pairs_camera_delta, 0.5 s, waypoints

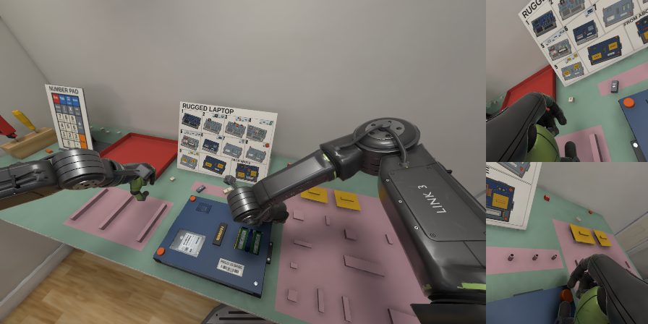R 84 189 543, 1 73 68, 83 -38 40, 11, tips 17 28 106, 18 65 107, 6 44 71, -10 41 63, -22 40 57. L -299 90 519, -1 75 66, 1 66 -75, 15, tips 17 -25 107, 18 -68 108, 6 -44 74, -10 -40 66, -21 -39 60. Base. Head 0 42. Camera 1322, 0 -74 -67

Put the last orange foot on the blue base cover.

R: position x=+0 y=-2 z=-4 rotation rx=+0.0 ry=+0.0 rz=+0.1 grip=-3 thumb thumb_x=+0 thumb_y=+3 thumb_z=+1 index index_x=+0 index_y=-2 index_z=+1 middle middle_x=+0 middle_y=+0 middle_z=+3 ring ring_x=+0 ring_y=-1 ring_z=+3 little little_x=+0 little_y=+0 little_z=+2 | L: position x=+0 y=+0 z=+0 grip=+1 thumb thumb_x=+0 thumb_y=-1 thumb_z=+0 index index_x=+0 index_y=+0 index_z=+0 middle middle_x=+0 middle_y=+0 middle_z=+0 ring ring_x=+0 ring_y=+0 ring_z=-1 little little_x=+0 little_y=+0 little_z=+0 | base forward=+0 left=+0 turn_left=+0.0
